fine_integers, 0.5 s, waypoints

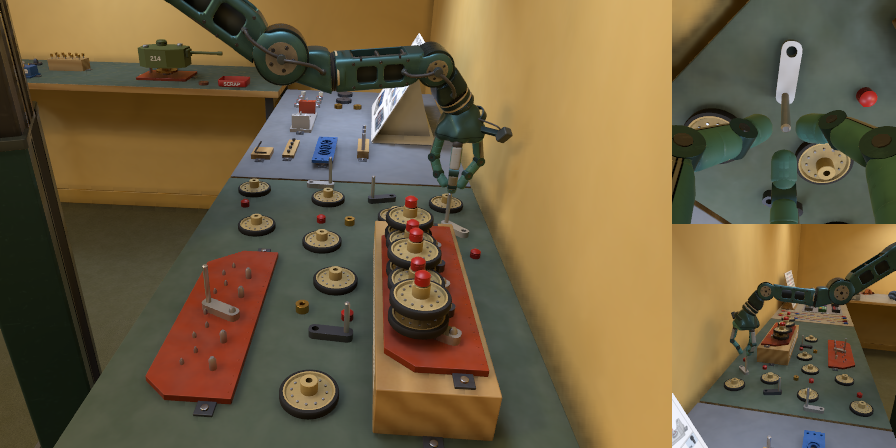R 657 -171 101, 0 0 -100, -99 13 0, 20, tips 0 -18 152, 16 9 152, -16 9 152. Base. Camera 56 -965 500, 36 81 -46, 92 -39 2
65731,-17134,10064,20702,-23620,-31,1970,0,-1816,15236,1587,916,15211,-1556,898,15211,0,0,0

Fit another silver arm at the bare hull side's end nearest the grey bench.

65538,-17131,8384,20705,-23612,-45,1950,0,-1793,15244,1603,910,15207,-1621,863,15188,0,0,-2
